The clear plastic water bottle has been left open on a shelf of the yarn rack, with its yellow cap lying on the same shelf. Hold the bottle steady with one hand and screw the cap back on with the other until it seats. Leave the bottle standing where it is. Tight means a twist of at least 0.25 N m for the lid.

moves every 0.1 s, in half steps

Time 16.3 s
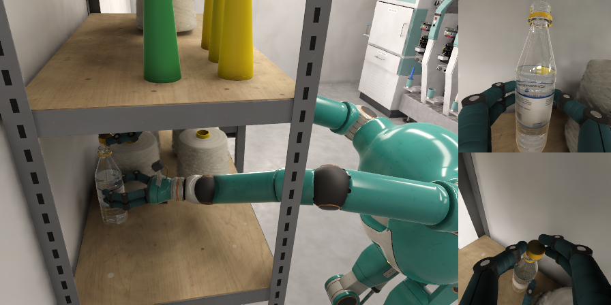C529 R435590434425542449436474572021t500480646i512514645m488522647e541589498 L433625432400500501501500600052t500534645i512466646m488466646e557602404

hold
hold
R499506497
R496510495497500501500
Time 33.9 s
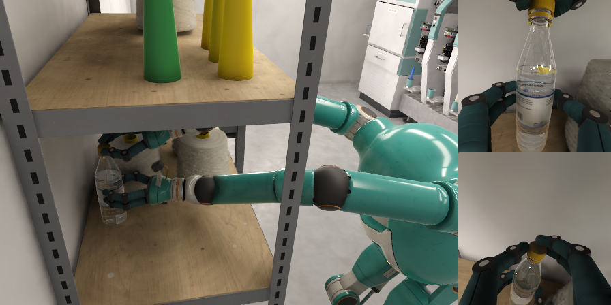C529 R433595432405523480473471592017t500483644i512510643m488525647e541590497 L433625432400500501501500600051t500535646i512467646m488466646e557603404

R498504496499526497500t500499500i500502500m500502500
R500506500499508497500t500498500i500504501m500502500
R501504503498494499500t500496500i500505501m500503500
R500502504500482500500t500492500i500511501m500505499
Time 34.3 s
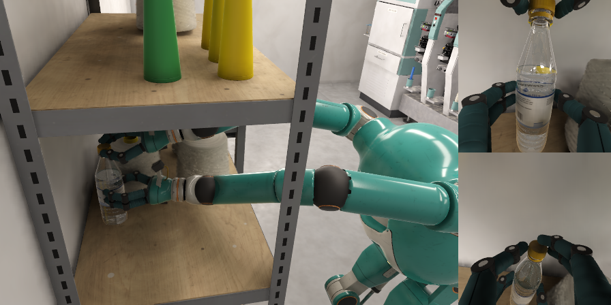C529 R434596432404524488481472594023t500481644i512513643m488528648e542592492 L433625432400500501501500600051t500535646i512467646m488466646e557602404

R500500504500470500500t500492501i500512502m500503499
R500500504500460500500t500493501i500511502m500499499
R500500507498454499500t500496501i500507502
R500500507498456499500i500505501
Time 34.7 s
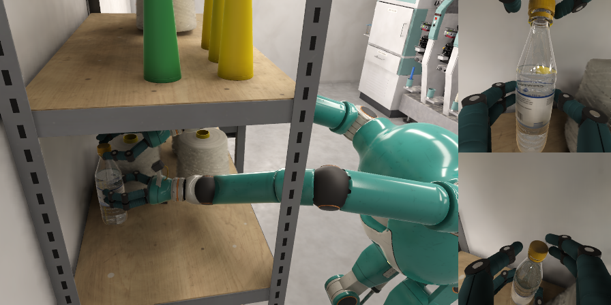C529 R434596432410524463457472586038t500472645i512525646m488529647e538590507 L433625432400500501501500600051t500535646i512467646m488466646e557602404

R499500506500460500500t500498501
R498498503500464500500
R497498505500468500500
R497498505501470503500
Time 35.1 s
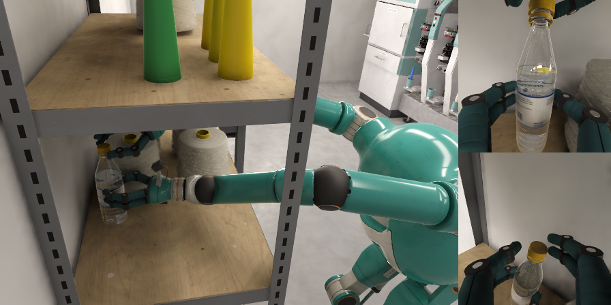C529 R434596432424525440435473571041t500470646i512528646m488529646e536594514 L433625432400500501501500600051t500535646i512467646m488466646e557602404

R494498506501470503500t500507500i500494501m500494500
R494500506502472501500t500512500i500489501m500488500
R499502502502476501500t500512500i500488500m500488500
R501502498t500503499i500498499m500498499
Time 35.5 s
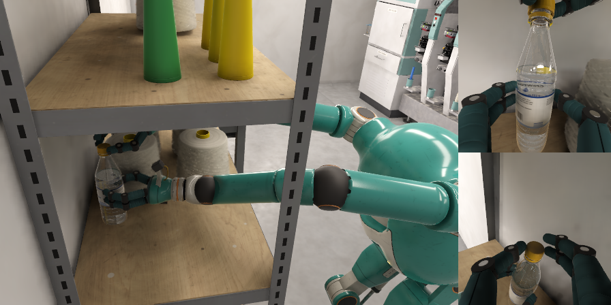C529 R434596433437524426422473557025t500479646i512519647m488522647e534601510 L433625432400500501501500600051t500535646i512467646m488466646e557602404

R499502497502502501500t500506497i500498498m500495498
R500500496500516500500t500511495i500495497m500490496
R503500495500524500500t500512495i500493497m500488496
R504502493500528500500t500513496i500492498m500485496
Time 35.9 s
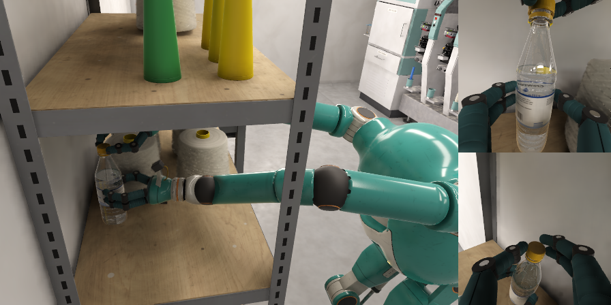C529 R434596433431525432428472563020t500482644i512514644m488524647e535599513 L433625432400500501501500600051t500535646i512467646m488466646e557602404

R504504493500530500500t500511496m500484495
R504504493499530497500m500483495e514458492
R501506494499534497500m500481494e512472477
R500506493499542497500t500510497i500499500
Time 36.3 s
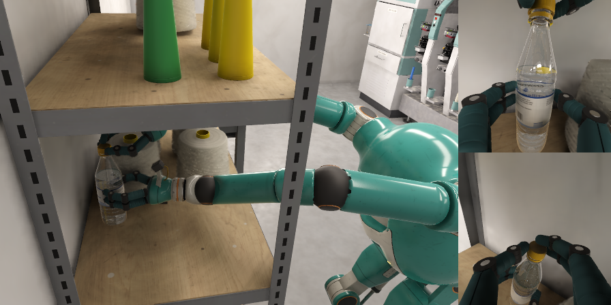C529 R434596432417525450444471578016t500483644i512509643m488525647e537591512 L433625432400500501501500600051t500535646i512467646m488466646e557602404

R500504493498546499500
R498504492498550499500
R497502493498546499500
R497502493500538500500
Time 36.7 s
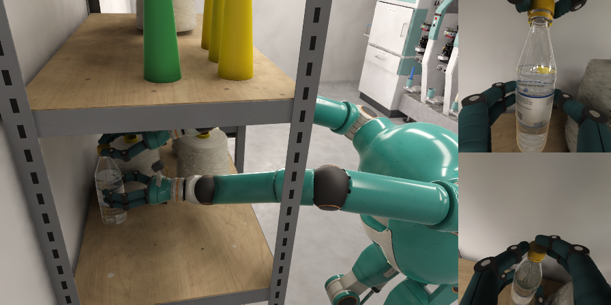C529 R433596432405524480473472592016t500483644i512509643m488525647e541590497 L433625432400500501501500600051t500535646i512467646m488466646e557603404

R498502496500528500500
hold
hold
hold
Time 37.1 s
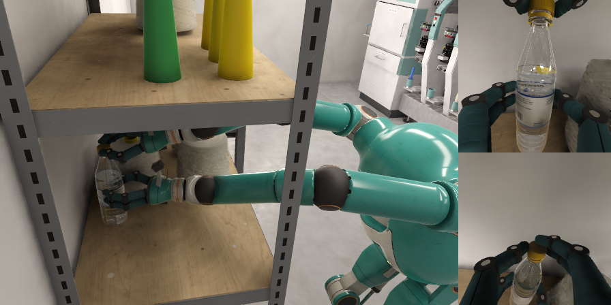C529 R433596431403524491485472595016t500483644i512509643m488525647e543593488 L433625432400500501501500600051t500535646i512467646m488466646e557602404

hold
hold
hold
R497504501
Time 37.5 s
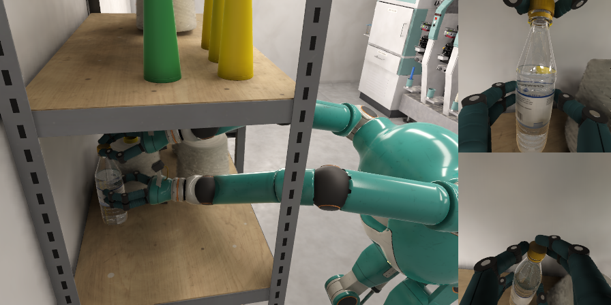C529 R433596431403524491485472595016t500483644i512509643m488525647e543593488 L433625432400500501501500600051t500535646i512467646m488466646e557602404

hold
R498504499
Ri500499500m500479494
hold
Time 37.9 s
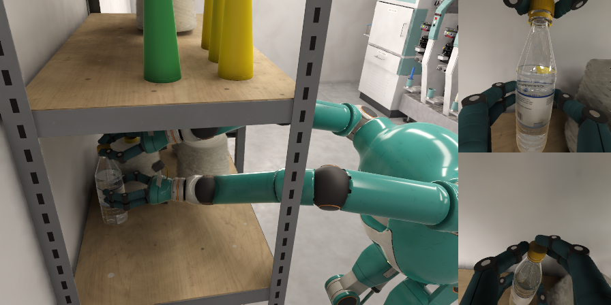C529 R433596431403524491485472595016t500483644i512509643m488524647e543593488 L433625432400500501501500600051t500535646i512467646m488466646e557602404

Rt500508497m500483495
R498504499498500499500t500503499m500494498
R498504499498498499500t500499500i500501500m500501500
R497504501498496499500t500498500i500503500m500502500
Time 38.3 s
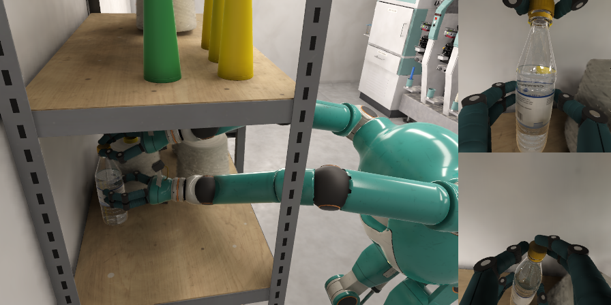C529 R433596431403524491484473595017t500483645i512508643m488526648e543592489 L433625432400500501501500600051t500535646i512467646m488466646e557602404

R499504502497496498500t500497500i500505500m500502500 Lt500482495
R498504503492488493500t500496500i500505500m500503499
R499500506487480490500t500490500i500514502m500506499
R499502513480468483500t500491501i500514503m500504500
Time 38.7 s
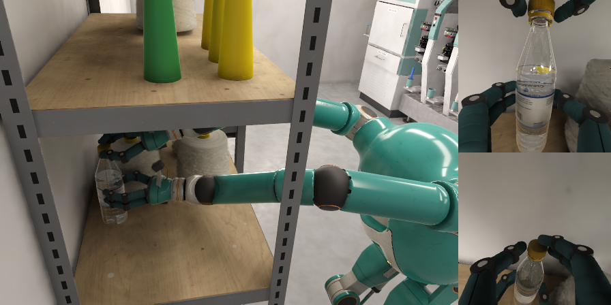C529 R433597432406527481475479594028t500477645i512515644m488530647e541591496 L433625432400500501501500600051t500534645i512467646m488466646e557602404

R500504512476458479500i500512503m500501500
R497500512479456481500i500507502m500497500
R497496510486458485500
R495496509492462490500t500499500
